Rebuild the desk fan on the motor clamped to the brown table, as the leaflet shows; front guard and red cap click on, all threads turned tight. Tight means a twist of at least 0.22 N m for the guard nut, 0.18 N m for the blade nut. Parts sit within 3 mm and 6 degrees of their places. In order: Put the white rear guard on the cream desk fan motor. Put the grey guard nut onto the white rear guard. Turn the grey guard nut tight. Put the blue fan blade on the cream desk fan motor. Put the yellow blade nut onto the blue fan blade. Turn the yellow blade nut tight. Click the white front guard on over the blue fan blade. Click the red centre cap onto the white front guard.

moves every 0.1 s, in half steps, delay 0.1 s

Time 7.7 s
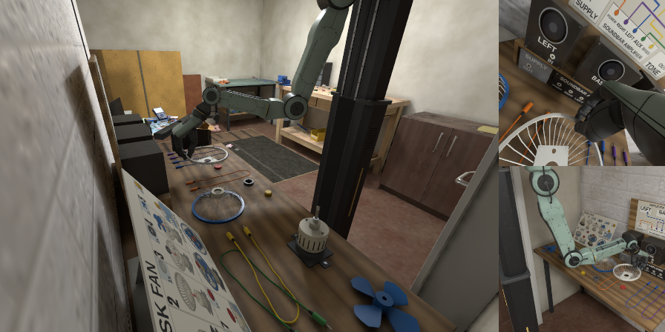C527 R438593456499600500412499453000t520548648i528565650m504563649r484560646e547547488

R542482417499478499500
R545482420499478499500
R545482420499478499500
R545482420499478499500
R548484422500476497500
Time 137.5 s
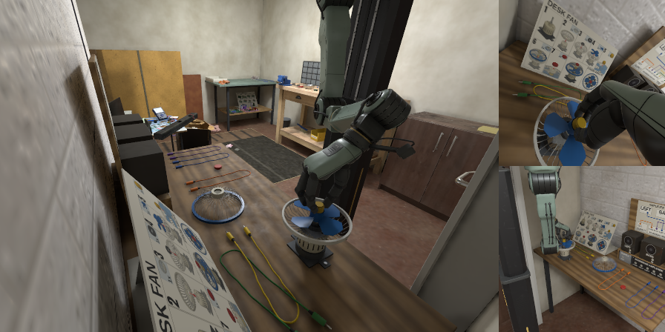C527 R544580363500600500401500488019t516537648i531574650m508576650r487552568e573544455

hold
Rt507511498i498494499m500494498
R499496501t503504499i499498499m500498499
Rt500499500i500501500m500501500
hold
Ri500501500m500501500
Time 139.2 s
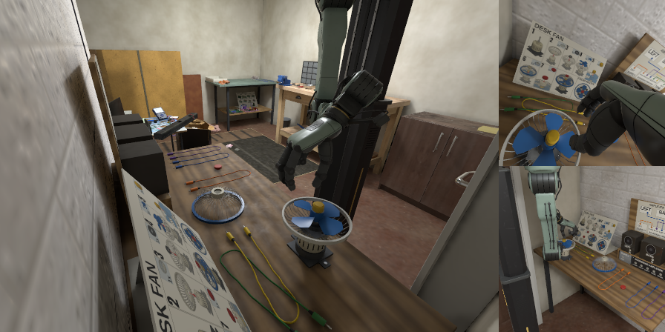C527 R531569374494598481403490478053t519520648i531592650m508593650r487549578e571549475

R428520562483484519500
R425524562492482517500
R424526563499480516500
R421528564504480514500
R421532564506480514500
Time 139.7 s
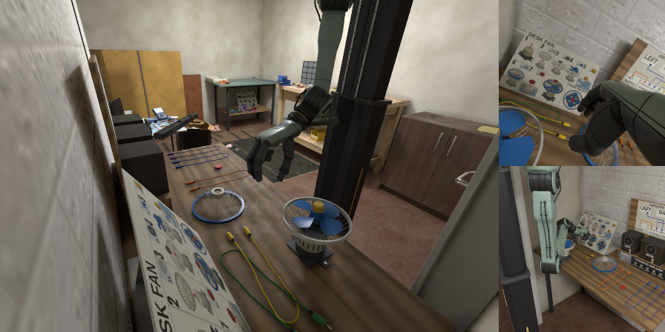C527 R507576393485595474412475459054t519520648i531593650m508593650r487548579e575550498

R422534562509482514500
R422536562509484514500
R422536562509484514500
R424536561509486514500
R429534557506488511500
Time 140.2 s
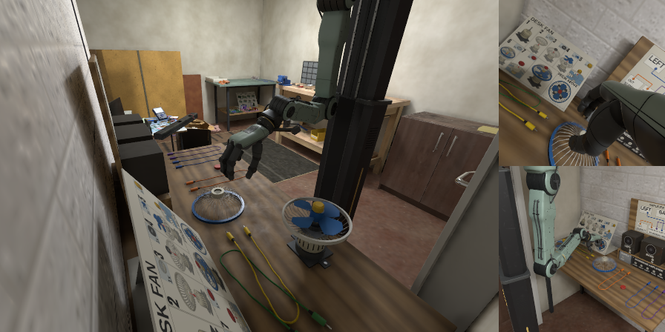C527 R488585408478595479422470445054t519520648i531593650m508593650r487548579e582550501

R437530549505490507500
R455524535
R473514521502498504500
R486506512
hold
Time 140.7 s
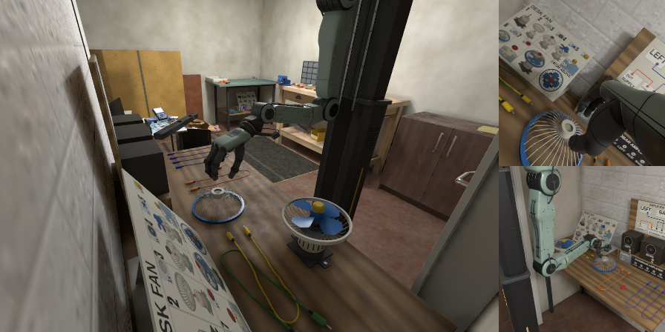C527 R477590416476595480427468440054t519520648i531593650m508593650r487548579e582550498

hold
hold
R498502496503500497500
R495506493505500491500
R491514489509500487500
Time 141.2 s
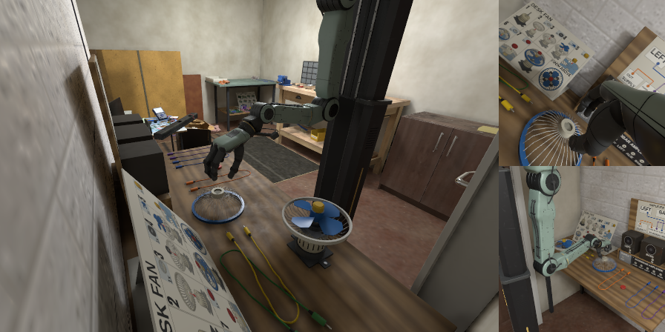C527 R477591415480596483425473439054t519520648i531593650m508593650r487548579e580550496

R488520484516500482500
R483524480519500479500
R482528478519500476500
R486530482516500479500
R491528489513500485500
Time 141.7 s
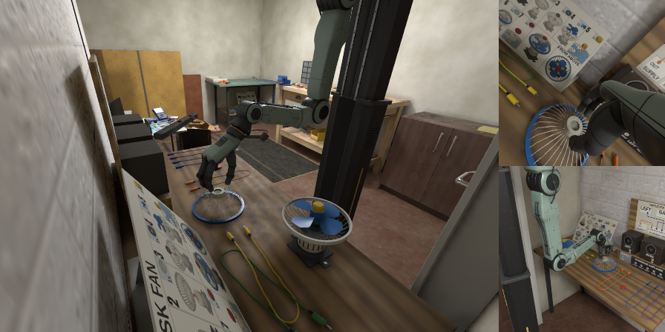C527 R474599411498600498423498437054t519520648i531593650m508593650r487548579e565550486

R497524494507500493500
R500518497t500502500i500498500m500498500
R501512501t500506500i500495500m500495500
R501508501t500505500
R500504500t500504500i500495500m500495500
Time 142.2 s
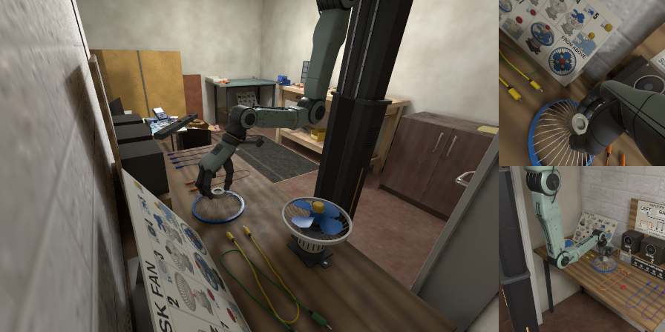C527 R474603411500600500423500437045t519525648i530588650m508589650r487548579e563550484

Rt500503500i500495500m500495500
Rt500498500i500495500m500495500
Ri500495500m500495500
Ri500499500m500495500
Rm500495500
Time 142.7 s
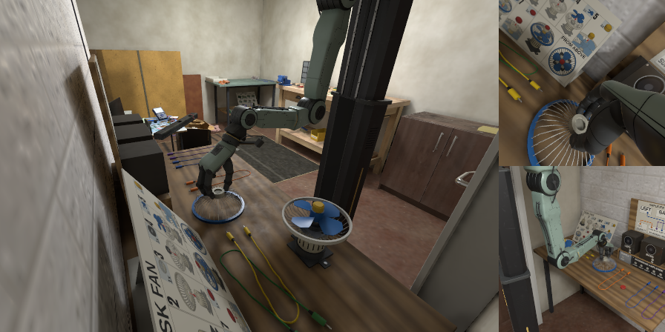C527 R473603410500600500423500437041t519523648i531583650m508584650r487548579e563550484

Ri500501500m500495500
Rm500494500
Rt501511499i500494499m499496498r500500499
Rt502522496i499489498m499492497r500500497
Rt503531492i498485496m499488494r500500496
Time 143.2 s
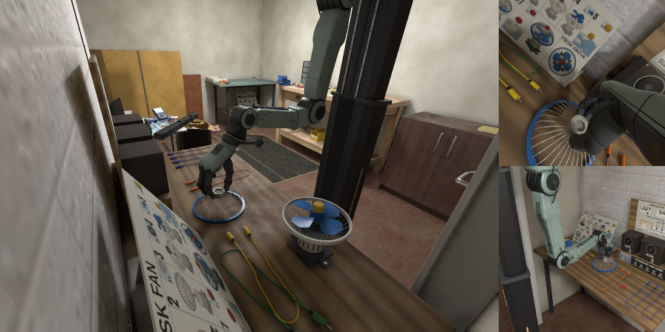C527 R474603411500600500423500436037t519524648i531581650m508581650r487548578e563550485

Ri498487496
Rt503529492i498485496m500486495r500500497
Rr500500497
R500496500r500500497
R500488500r500501497
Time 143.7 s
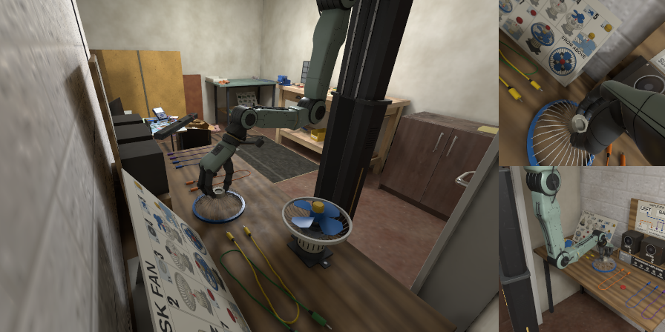C527 R474603411500600500423500436036t519526648i531581650m508581649r487548573e563550485

R504470496r500501497
R511452491497500503500
R532440480489500512500r500501497
R551436470481498518500
R561440469478498521500
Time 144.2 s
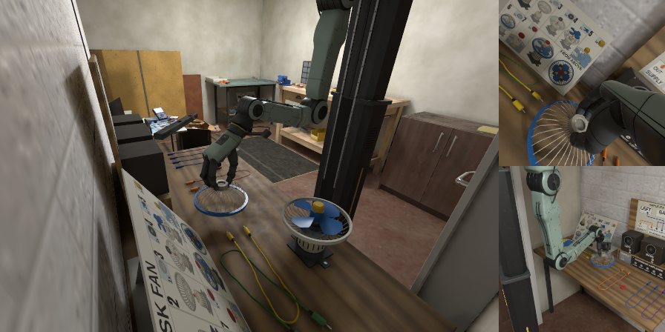C527 R481588405490599490424486437036t520526648i531581650m508581649r487550568e569550489

R562446467476498521500r499502499
R563448463478498515500
R567446458483498507500
R568446454489498501500
R570448452494496497500
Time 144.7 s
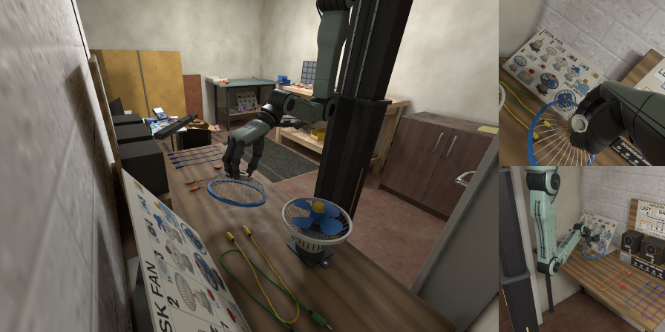C527 R498574395481595476427470439036t520526648i531581650m508581649r486552567e577550498

R568448451497496494500
R568450451495496493500
R571452451495496493500
R572454450498496493500
R574456448501496493500
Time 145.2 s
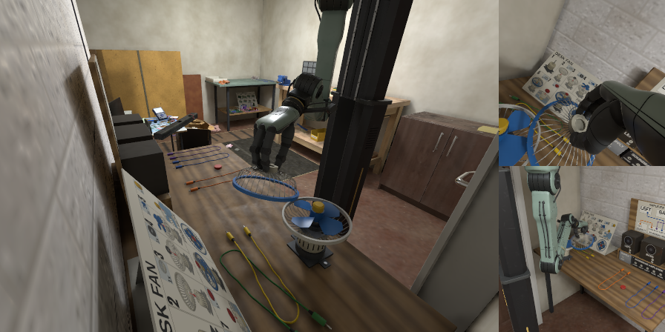C527 R518561381486595472427471438036t520526648i531581650m508581649r486552567e573550493

R574460448502496491500
R572466447511496488500
R571472445522498488500t501529492
R568486446529498486500
R562506449532498486500
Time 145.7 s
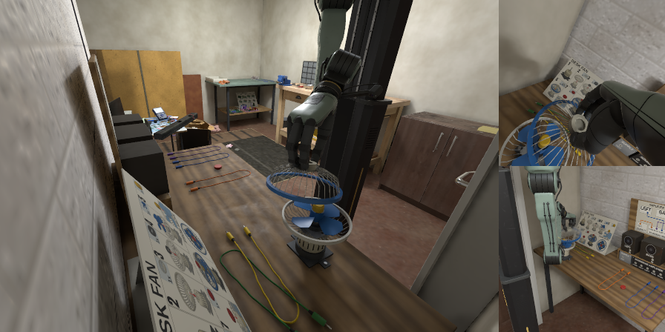C527 R540553366497599488426490433036t519526648i531581650m508581650r486552567e570548470

R539538465526498492500
R515564486518498495500
R503562500508498497500
R499544504
R499528501
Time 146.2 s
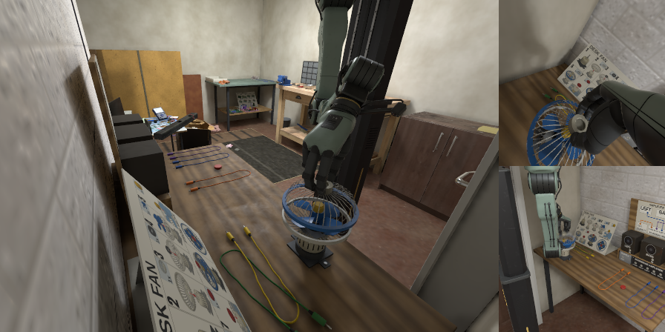C527 R544566364500600500427500432036t519526648i531581650m508581650r486552567e570547464

R500518500
hold
R500502500
hold
hold
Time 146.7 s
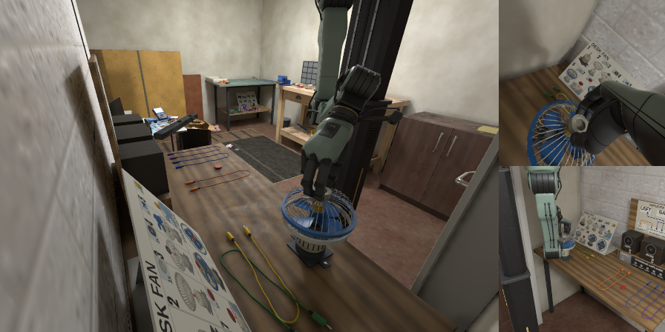C527 R544569364500600500427500432036t519526648i531581650m508581650r486552567e570547465

R500500500
R499504499
R499510499
R497514500
R499512501
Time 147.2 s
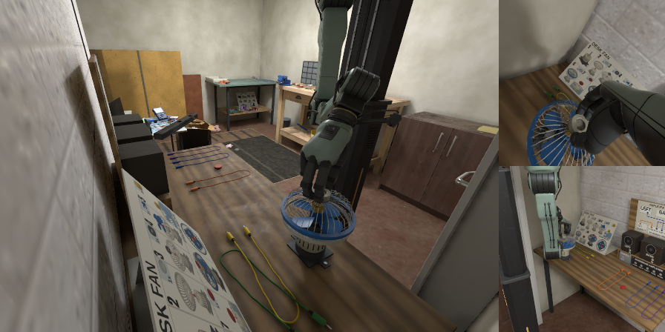C527 R543571363500600500427500432036t519526648i531581650m508581650r486552567e570547466

R500508500
R500508500
R500510500
R500510500
R500510500
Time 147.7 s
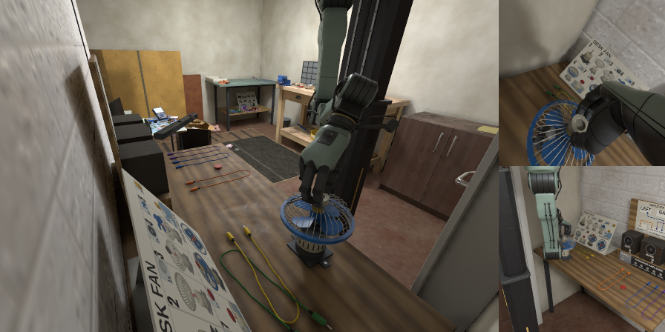C527 R543573363500600500427500432036t519526648i531581650m508581650r486552567e570547467

R501512501
R501516501500500500500
R500520500
R500524500
R500526500
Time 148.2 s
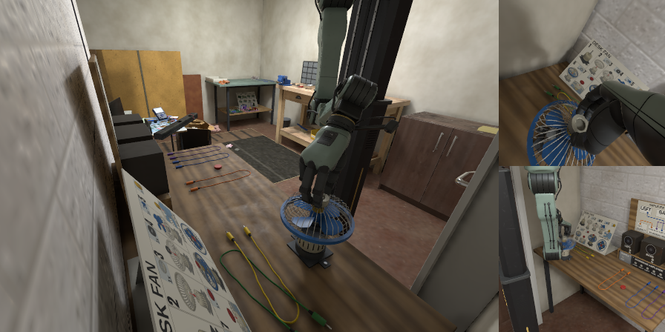C527 R543574363500600498427499432036t519526648i531580650m508580649r486552567e570547468

R500528500
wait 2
R500520500
R500512500
R500502500
R499496501t502522495i499490497m499490497
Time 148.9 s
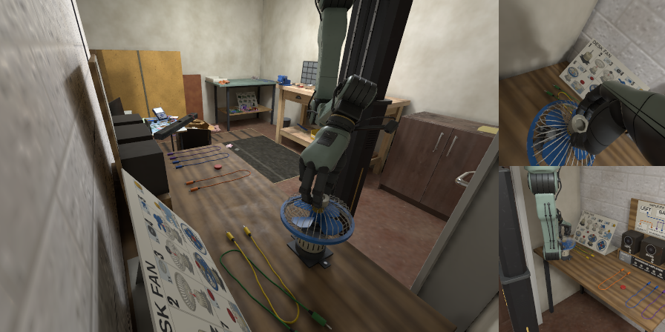C527 R543574363500600499427500432036t519526648i531580650m508580649r486552567e570548467

R499494501t501508499i500496499m500496499
Rt500499500i499500500m500500499
Ri499500500m500500499
Rt499500500i499500500m500501500
Rt499500500i500501500m500501500
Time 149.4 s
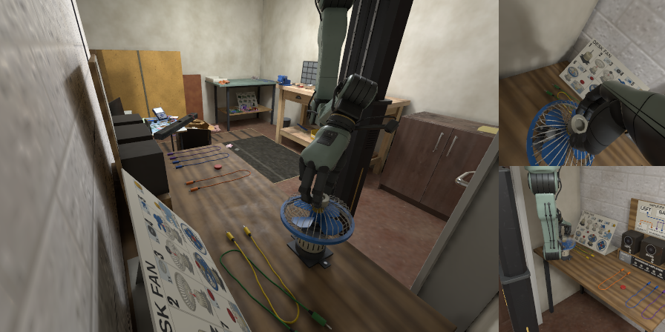C527 R543573363500600499427500432040t519523649i531582650m508582649r486552567e570547467

Rt500498500i500503500m500503500
Rt500494500i500509500m500508500r500498503
Rm500508501r501497507
Rt500498500m500506500r501497508
Rt501502500r501498507
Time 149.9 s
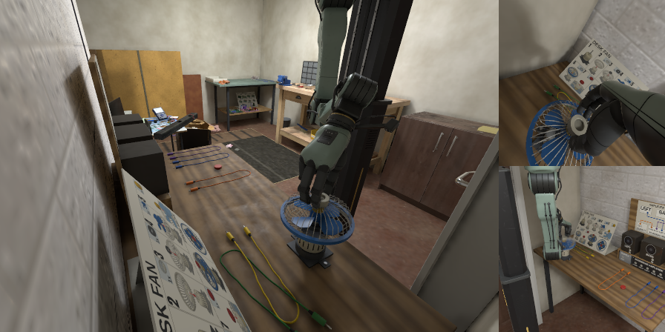C527 R543573363500600499427500432054t519518649i531591650m508591650r487549574e570547467

Rm500501500r500499505
Rr500500504
hold
R500498500
R500492500
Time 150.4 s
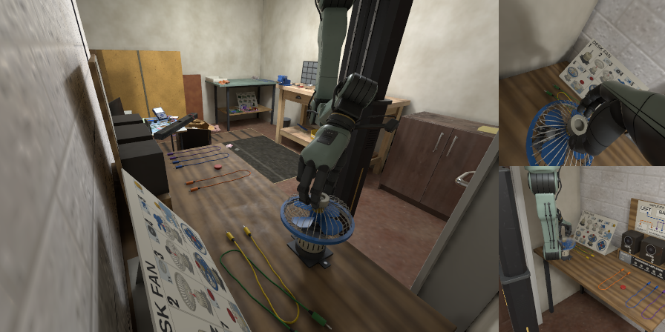C527 R543573363500600499427500432052t520520649i531592650m508592650r487548580e570547467

R500486500t500502500i500498500m500498500
R496472502t500501500i500499500m500499500
R483464504497500500500t500507499i500496499m500496499r500500499
R450476514489500503500t500501500i500498500m500499500r499500500
R418494525481500507500i500499500r500500501
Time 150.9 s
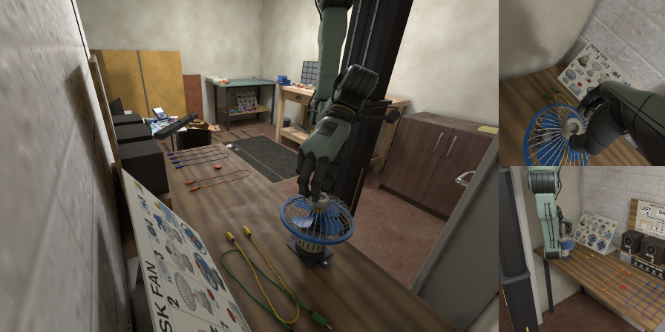C527 R538566364499600495427496432045t520525648i531588650m508589649r487548579e569548468

R404508535474500511500t500509499i500495499m500495499r500500499
R406514542471500514500t500501500i500499500m500499500r501500500
R409518544478500515500t500504500i500498500m500498500
R409520547488502513500t500496501i500501501m500501501r500500501
R411522551496502510500
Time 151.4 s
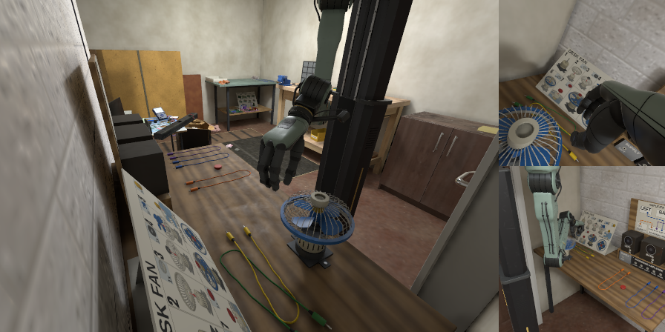C527 R512570374489596476429475435040t520527648i531586650m508587650r487548580e570550485

R414522557500502508500i500501500
R417524562502502507500
R421524566505502507500
R427524572505502507500
R430522574505502507500
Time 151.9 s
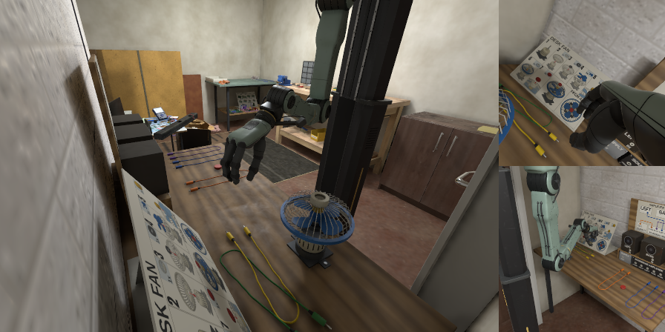C527 R491575390483596478429473435043t520525649i531587650m508587650r487548580e572550490

R435524578506502505500
R439526582506502505500
R446526586506502505500
R452524589506500505500
R457524590506500505500
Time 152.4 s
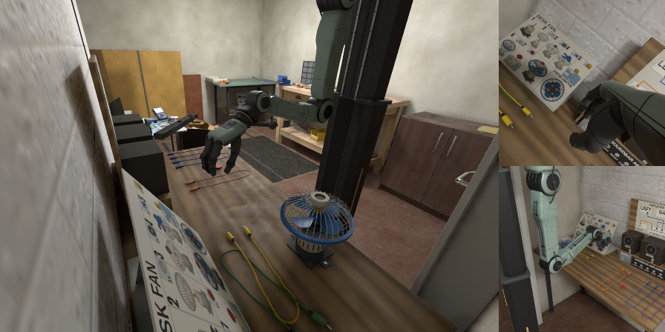C527 R474582413479596482430473434043t520525649i531587650m508587650r487548580e575550493

R462526593507502504500
R468528595507502504500
R474528598507502504500
R481526599507502504500
R488528600507502504500
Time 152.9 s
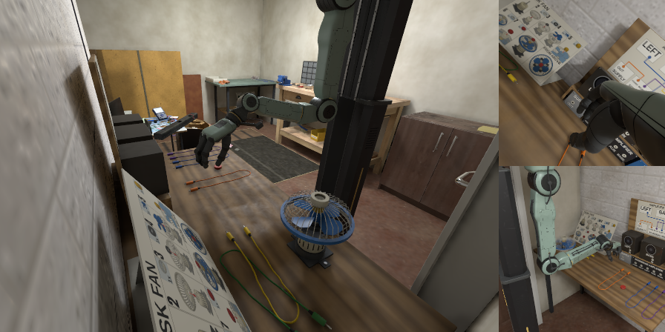C527 R464590442475596488431473433043t520525649i531587650m508587650r487548580e579550493

R495530601509502502500
R501530600509502502500
R509528600510502504500
R518530597511502502500
R522528590509502502500
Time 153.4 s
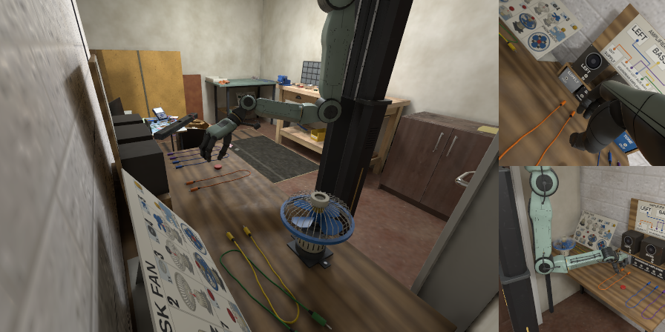C527 R465598470472596495431476432043t520525649i531587650m508587650r487548580e584550490

R521524578
R519520557
R512514535
R508506515
hold
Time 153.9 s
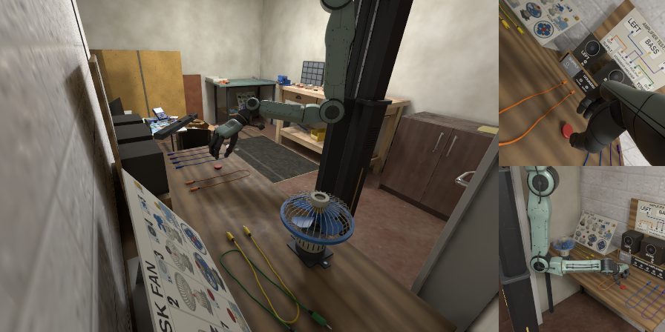C527 R469602484471595496431476432043t520525649i531587650m508587650r487548580e586549488

hold
hold
R496504499501500496500
R493508499502500491500
R489514498502500486500
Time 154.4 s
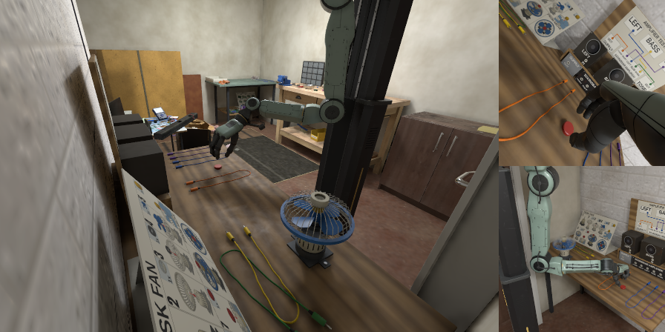C527 R469603484473596497430478431043t520525649i531587650m508587650r487548580e584550488

R484520494502502480500
R480526493503502473500
R478532491503502470500
R483532495503502476500
R490530496502502483500
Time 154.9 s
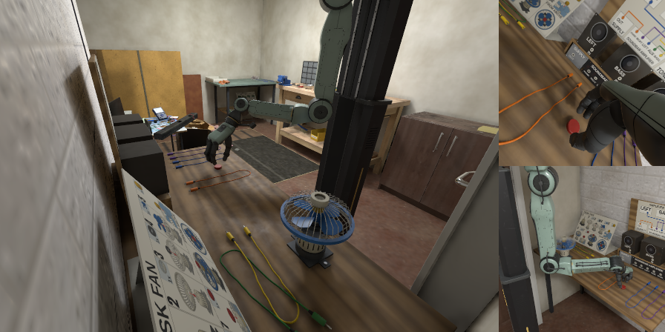C527 R465610482495600500427496432043t520525649i531587650m508587650r487548580e570550492

R497524497
R500518500t500503500i500499500m500498500
R499510501t500506500i500495500m500495500
R500506500m500495500
Rt500505500i500495500m500494500
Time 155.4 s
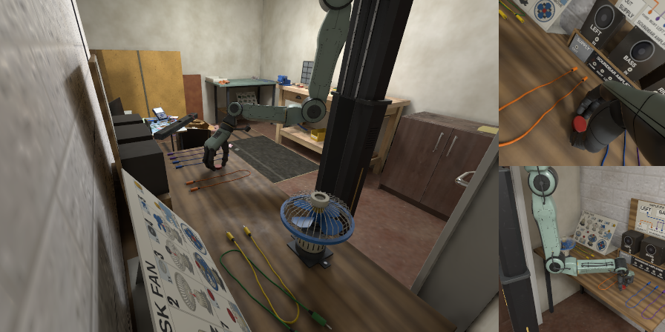C527 R464616482500600500426501433036t520529649i531584650m508584650r487548580e567550492

Rt500505500i500495500m500495500
Ri500495500m500494500
Rt500500499i500495500m500500499
Rt500506499i500499500m500497499
Rt501514497i499496499m500494498r500500497
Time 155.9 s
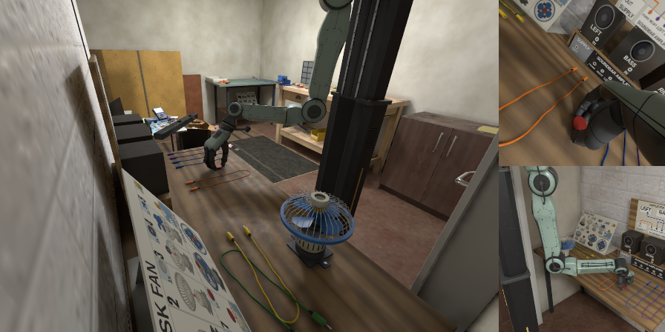C527 R464616482500600500426500433030t520530649i531579650m508580650r487548580e568550492

Rt502521495i499493498m500491497r500500496
R500494500t502521494i499492497m499490496
R499486499t501521494i499490497m499489496r500500496
R495470488499500501500
R492458474499500504500r500500497
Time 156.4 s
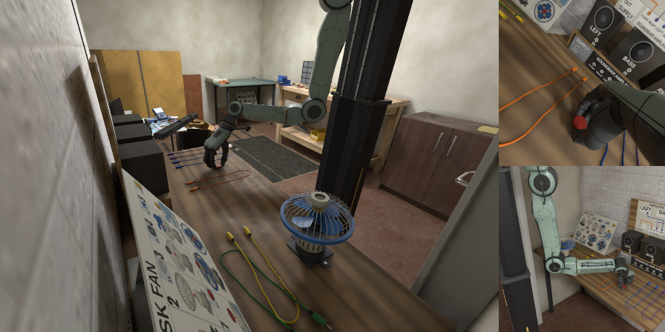C527 R464612481500600500426500433027t520533649i531579650m508579650r487549574e568550492

R489454447497498516500r500501497
R487456421494498527500
R490460410492500530500r500501497
R494464408489500530500
R499468405487500521500r500501497
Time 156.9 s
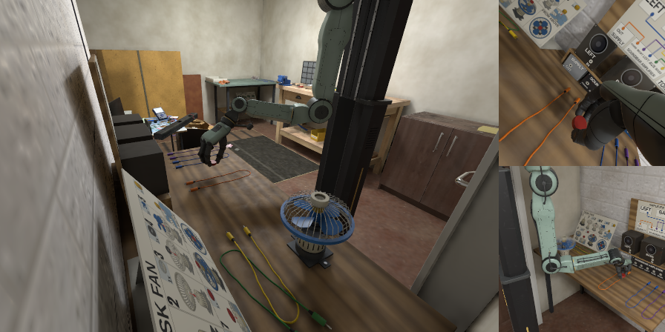C527 R460600460478597495429480433027t520533649i531579650m508579650r487550570e577550492

R502470402489498509500
R506468401490498502500
R512470400491498498500r500501499
R520470400493498496500
R526472402493498499500
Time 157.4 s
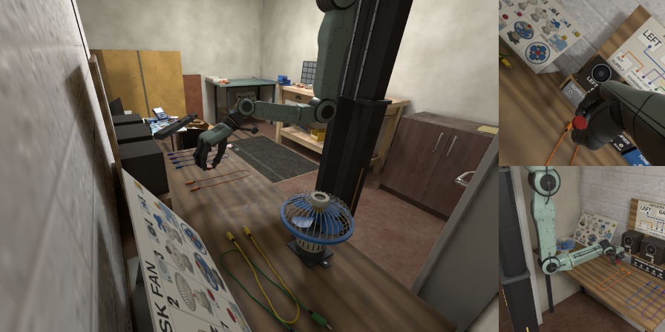C527 R462593436476596488430474434027t520533649i531579650m508579650r487551567e575550493

R533474406493498499500
R539472409493498496500
R543472410493498496500
R549474412494498495500
R555476415494498495500
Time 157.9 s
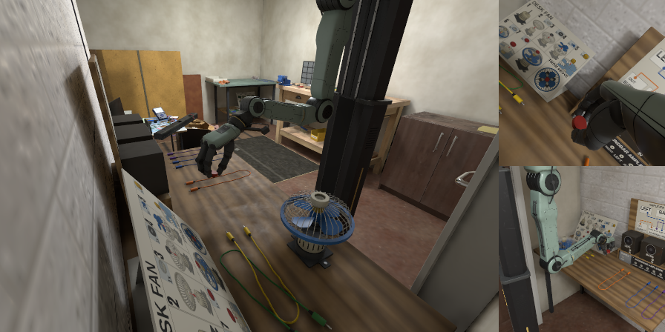C527 R474584407479596482430473435027t520533649i531579650m508579650r487551567e572550492

R560476419494498495500
R565476422494498495500
R568476427494498495500
R573476431494498495500
R577476435494498495500
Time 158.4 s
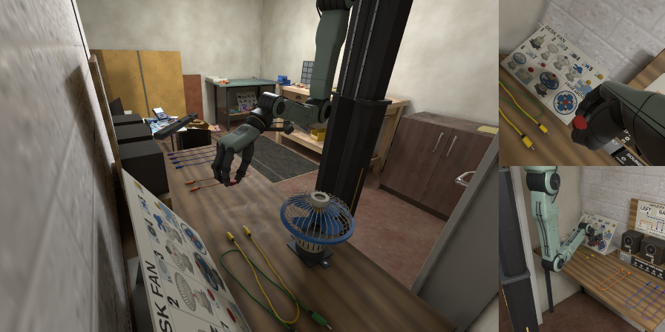C527 R493578386483596478429473435027t520533649i531579650m508579650r487551567e571550489

R580478441495498493500
R585478445498498493500
R588478450500498492500
R590478454502498491500
R590480457514498488500
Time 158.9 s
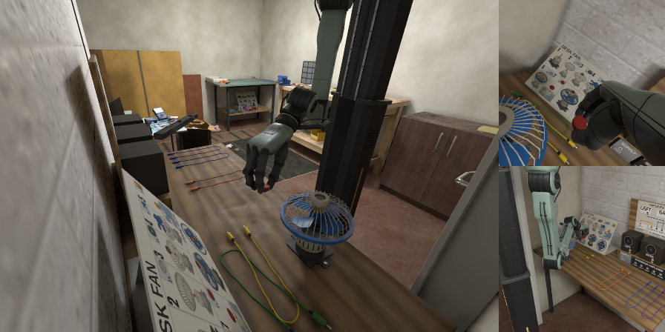C527 R514572372488596476428475435027t520533649i531579650m508579650r487551567e570550484

R590482460525498485500
R586484467528498484500
R578486473528500487500
R563490484521500492500
R545494492510498495500
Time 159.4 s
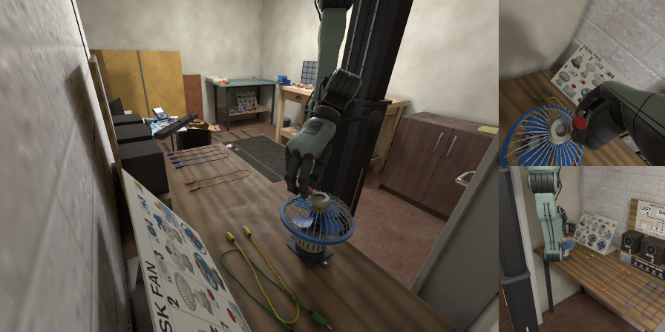C527 R540568364499600498426498432027t520533649i531579650m508579650r487551567e569547466

R527500497
R513502498
R504502498501500499500
hold
hold
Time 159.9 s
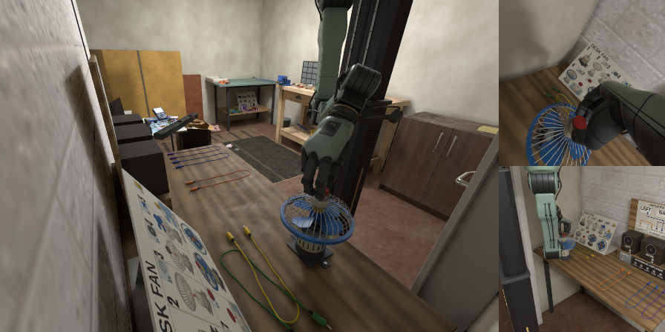C527 R544568363500600500427500432027t520533649i531579650m508579650r487551567e570547465

hold
R500502503
R499504504
R499508501
R499510501
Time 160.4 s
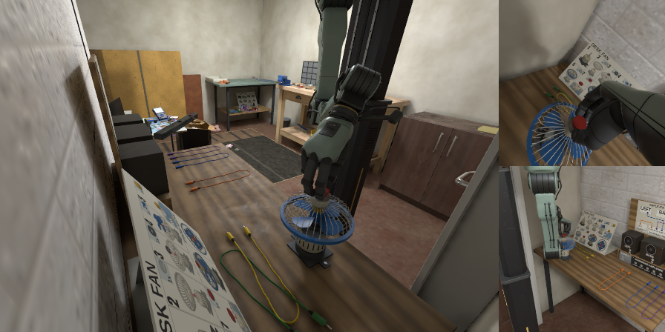C527 R544569364501600500427500432027t520533649i531579650m508579650r487551567e570547466

R500508503
R500506503t501515496i499492498m500492497
R500504500t500505499i499497499m500497499
Rt500499500i500501500m500501500
hold
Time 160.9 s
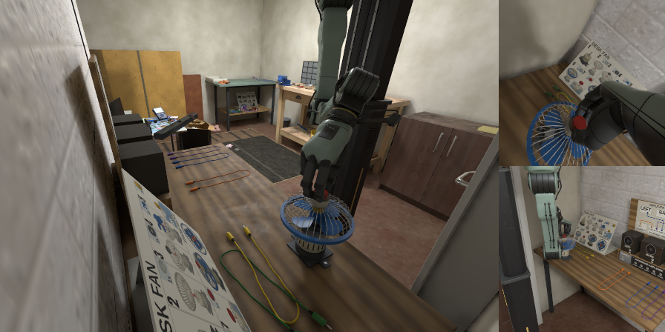C527 R544570364500600500427500432029t520531649i531579650m508579650r487551567e570547466

Ri500501500m500502500
Rt500500499i500501500
Rt500498500i500503500m500505501
Rt500497500i500504500m500507501
R500502500t500497500m500507501
